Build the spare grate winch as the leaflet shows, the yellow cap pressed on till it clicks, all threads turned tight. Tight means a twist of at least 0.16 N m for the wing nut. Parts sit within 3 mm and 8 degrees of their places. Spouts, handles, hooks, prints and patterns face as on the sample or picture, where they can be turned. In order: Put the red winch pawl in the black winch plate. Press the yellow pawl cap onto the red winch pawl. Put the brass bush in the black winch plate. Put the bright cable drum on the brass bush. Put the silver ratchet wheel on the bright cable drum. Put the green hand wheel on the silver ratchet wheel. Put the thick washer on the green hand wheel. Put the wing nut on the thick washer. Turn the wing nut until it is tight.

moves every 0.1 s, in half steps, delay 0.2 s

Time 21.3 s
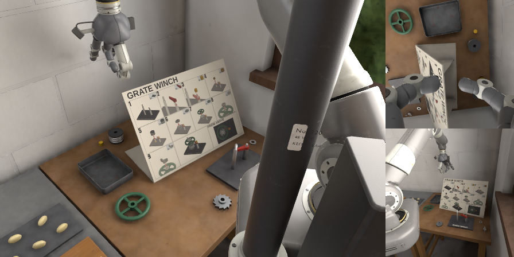C537 R447601446500600500446501584026t500474658i530625657m500524660r470624658e529519390

B469500496
B485500497
B497500493
B501500482
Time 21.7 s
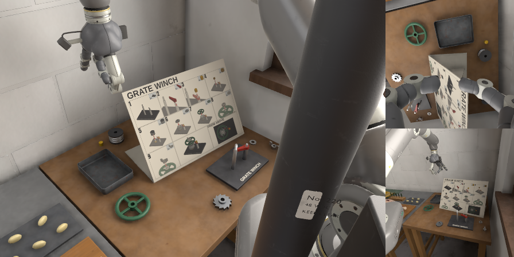C537 R446600430501600500447500585026t500474658i530625657m500524660r470624658e527518376

B501500467
R504498499 B500500453
B500500442
B500500435
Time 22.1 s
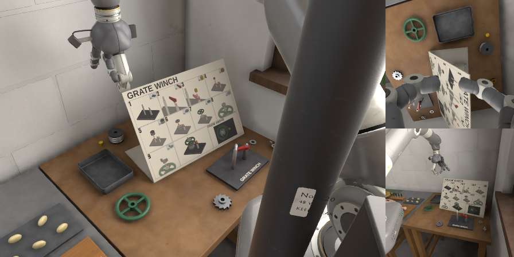C537 R453601437501600500451500587026t500474658i530625657m500524660r470624658e532519379

R501500502 B500500430
B500500430
R502498499 B500500433
B500500440
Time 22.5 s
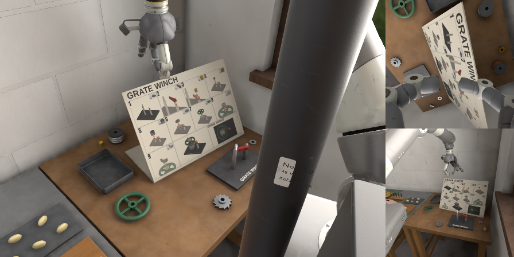C537 R487601459501600500472500596026t500474658i530625657m500524660r470624658e552519384

B500500450
B500500463
R496500498 B500500477
hold
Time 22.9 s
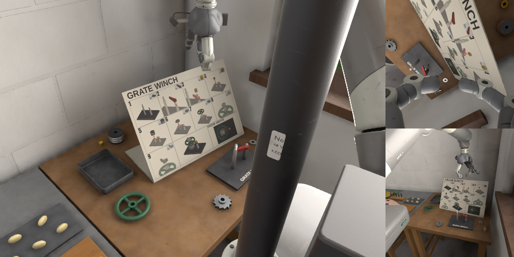C537 R515600470500600500489500599026t500474658i530625657m500524660r470624658e566519385

R494500499 B503500506
B509500519
B514500532
R501502502 B519501543
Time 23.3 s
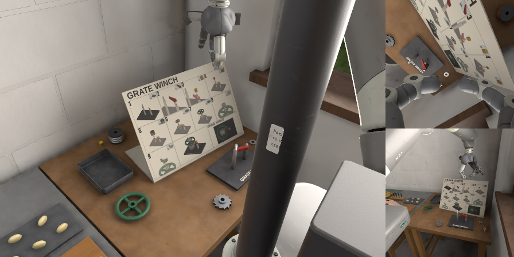C537 R519600471500600500491500600026t500474658i530625657m500524660r470624658e567519386

R498500497 B524501552
B528502559
R501500502 B531502566
R498500501 B533502571
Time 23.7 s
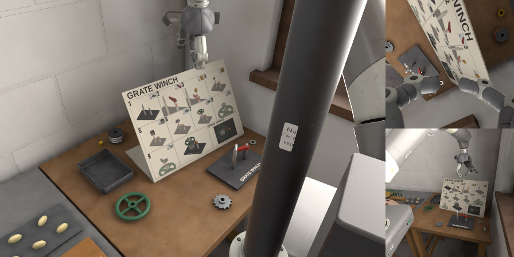C537 R499600470500600500477500597026t500474658i530625657m500524660r470624658e558518394

B534502574
B535503576
B534503575
B533502570
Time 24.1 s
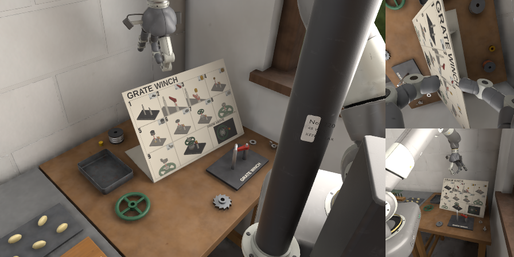C537 R474600465500600500458500591026t500474658i530625657m500524660r470624658e548519401

B531502564
B528502560
B524502552
B519501541
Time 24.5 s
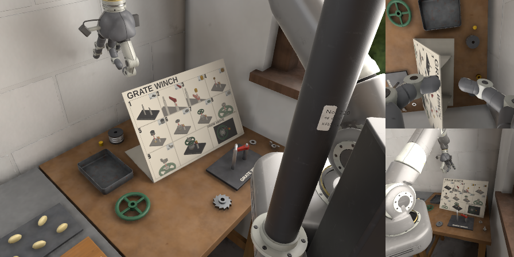C537 R445600452501600500437500578026t500474658i530625657m500524660r470624658e531519409

R503498501 B514501530
B509501519
R503500501
R503500501
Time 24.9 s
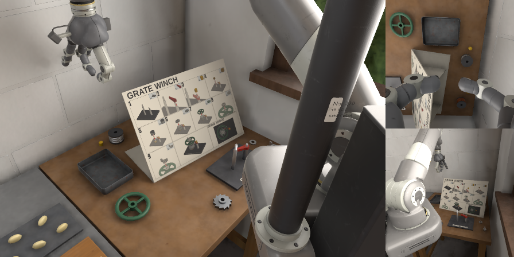C537 R432600444501600500429500570026t500474658i530625657m500524660r470624658e524519410

hold
hold
hold
R498498501500506500500t500496500m500504500
